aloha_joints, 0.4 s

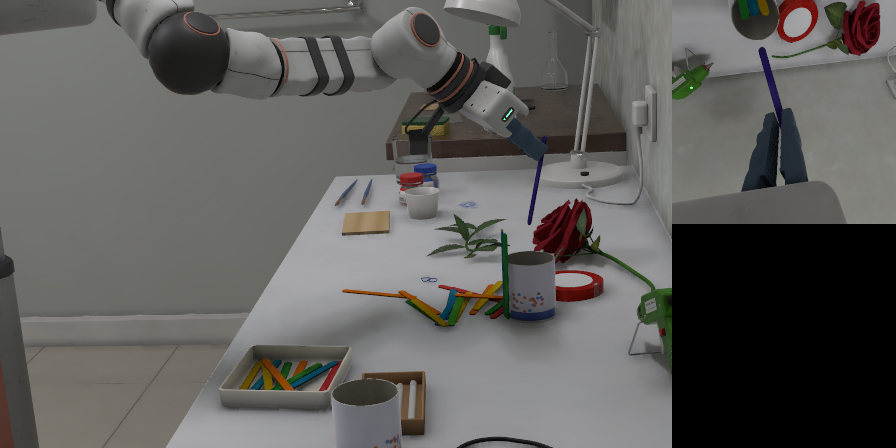R joints -10 55 97 25 -44 43, 478 -488 221, 68 -27 -68, 40 92 3, 8. Torso joints 868. Camera -520 -1447 500, 57 78 -26, 80 -60 -7
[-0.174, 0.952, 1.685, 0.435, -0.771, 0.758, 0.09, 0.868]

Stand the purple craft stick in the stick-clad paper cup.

[-0.020, 0.708, 1.436, 0.365, -0.683, 0.523, 0.06, 0.868]
